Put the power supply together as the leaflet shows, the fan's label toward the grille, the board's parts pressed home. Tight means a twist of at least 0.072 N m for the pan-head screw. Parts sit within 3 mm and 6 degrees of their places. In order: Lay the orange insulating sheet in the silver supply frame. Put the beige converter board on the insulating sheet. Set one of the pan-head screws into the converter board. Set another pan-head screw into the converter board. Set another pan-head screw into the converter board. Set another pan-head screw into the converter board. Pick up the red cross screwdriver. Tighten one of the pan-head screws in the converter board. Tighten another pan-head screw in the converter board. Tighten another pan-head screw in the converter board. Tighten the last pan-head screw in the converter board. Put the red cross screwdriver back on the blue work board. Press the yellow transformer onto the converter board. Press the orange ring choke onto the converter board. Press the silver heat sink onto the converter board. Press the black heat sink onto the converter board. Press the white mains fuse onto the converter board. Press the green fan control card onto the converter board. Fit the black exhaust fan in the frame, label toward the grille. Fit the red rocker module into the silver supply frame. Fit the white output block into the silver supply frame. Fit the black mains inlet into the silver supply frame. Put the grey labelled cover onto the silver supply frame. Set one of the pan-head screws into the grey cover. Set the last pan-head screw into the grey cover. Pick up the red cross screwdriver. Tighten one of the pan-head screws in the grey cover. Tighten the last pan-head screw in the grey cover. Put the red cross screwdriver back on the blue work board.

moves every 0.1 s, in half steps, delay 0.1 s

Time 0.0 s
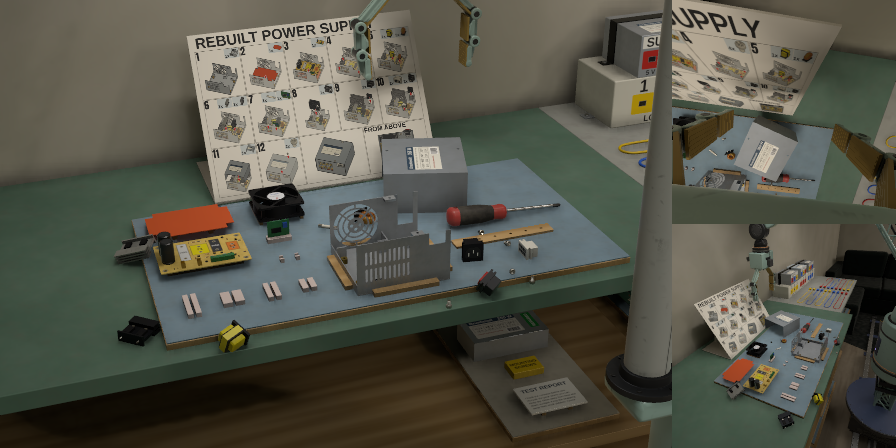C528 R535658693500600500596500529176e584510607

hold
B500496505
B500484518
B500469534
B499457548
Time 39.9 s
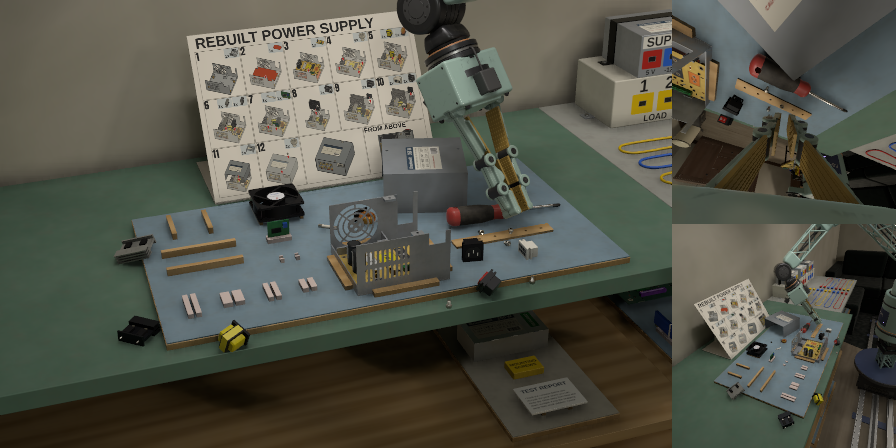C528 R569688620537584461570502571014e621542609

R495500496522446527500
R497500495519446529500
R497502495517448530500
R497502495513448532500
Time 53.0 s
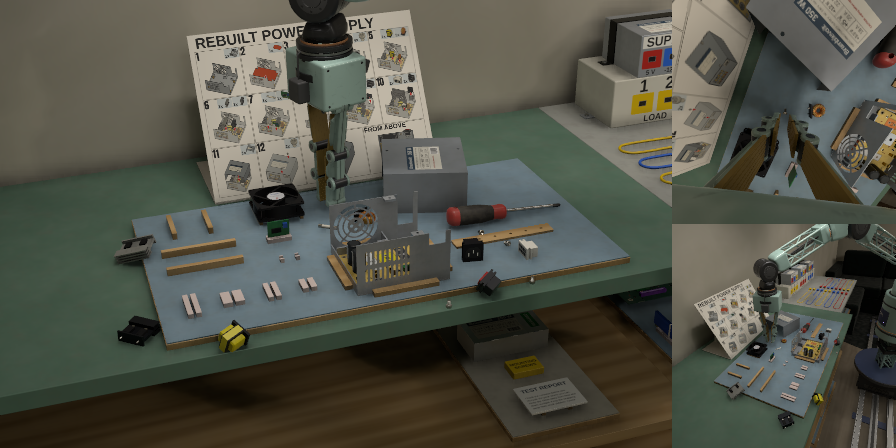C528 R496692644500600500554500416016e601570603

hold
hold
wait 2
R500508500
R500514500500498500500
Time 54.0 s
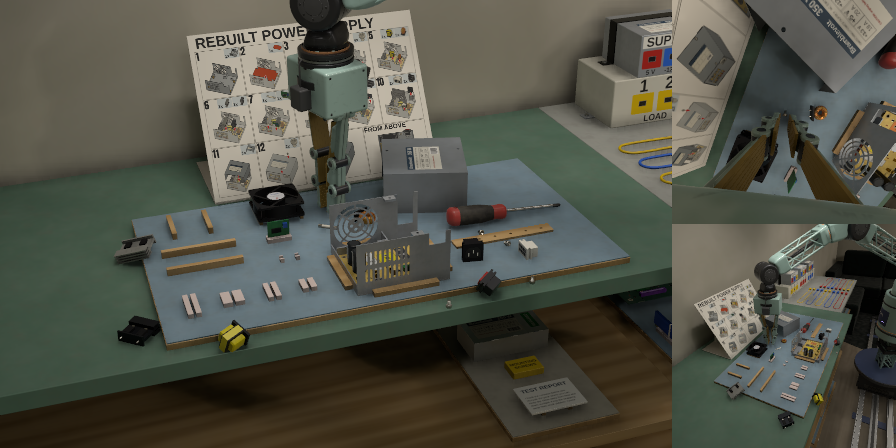C528 R496696644500600499555500417016e600571604

R500504500
hold
hold
R500500500500500500490
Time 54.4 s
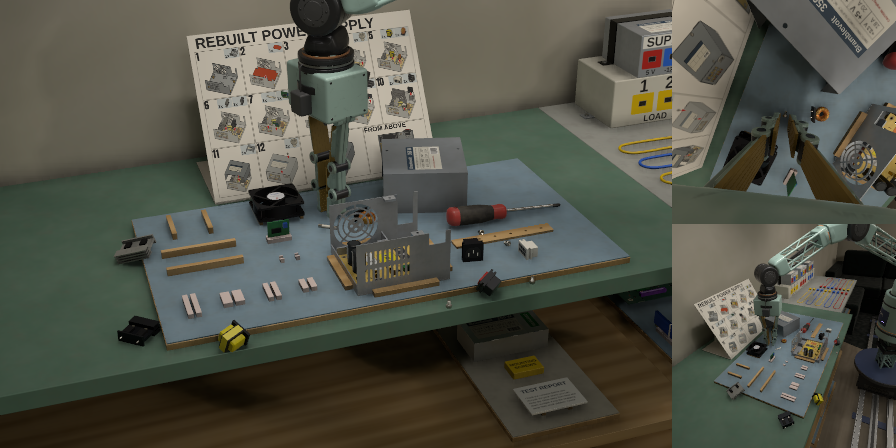C528 R496697644500600500556500417016e600572604

hold
hold
hold
hold
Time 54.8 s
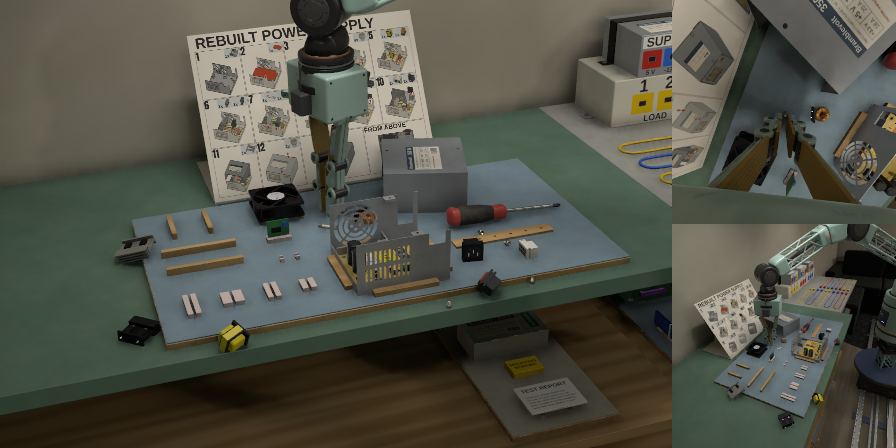C528 R496697644500600500556500417008e600572604

hold
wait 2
R500496500
R502488499
R503464498498498501500
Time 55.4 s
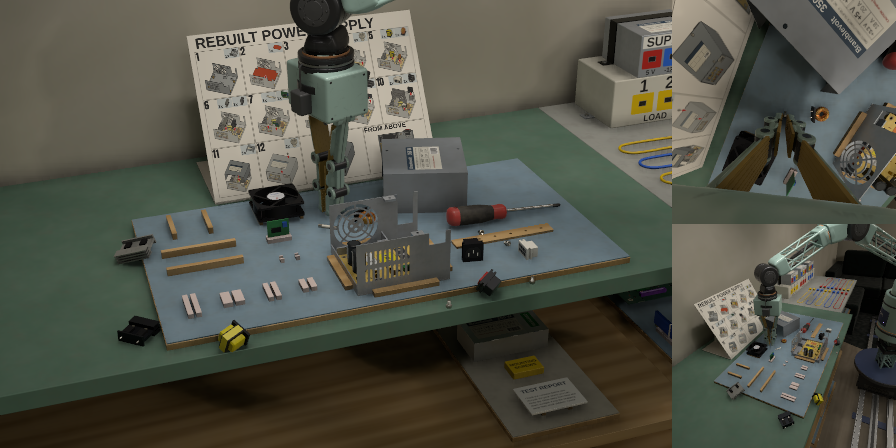C528 R496696644500600500556500417008e600571604

R510438497496496505500
R523412496493492508500
R539402492489486513500
R557414486485480518500
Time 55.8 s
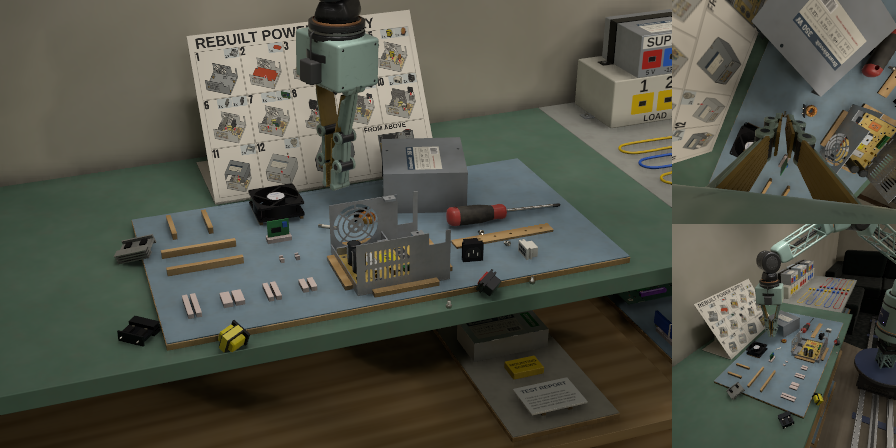C528 R501679642493600495561500421008e609555604

R572432482481478520500
R585454479477476520500
R598474474472474520500
R609496473471472521500
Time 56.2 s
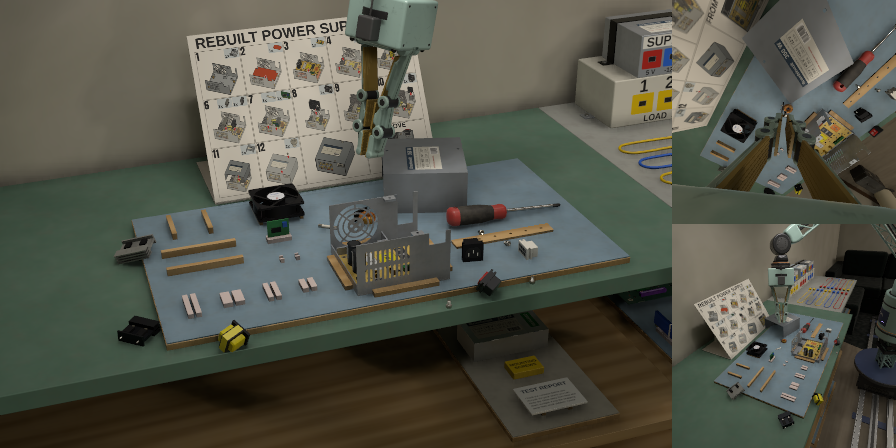C528 R519669638479596479574501433008e629532607

R612512471468470521500
R612526471466470517500
R609540473465470515500
R608548471466470513500
